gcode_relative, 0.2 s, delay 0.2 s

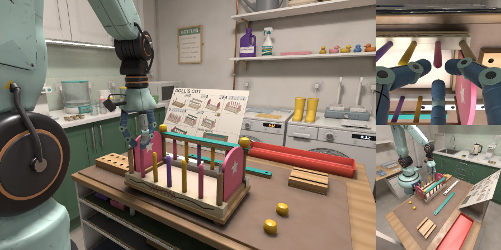R 314 95 164, 0 0 -100, 51 86 0, 21, tips 0 -18 147, 15 9 147, -16 9 147. Base. Camera -90 -329 354, 81 54 -24, 55 -84 -1

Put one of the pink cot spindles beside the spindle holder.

G91 G1 X0.1 Y-0.3 Z-7.3 A0.0 B0.0 C0.0 S0.0
M100 (thumb) 0.0 3.5 0.0
M100 (index) -3.3 -1.9 0.0
M100 (middle) 2.6 -0.9 0.0
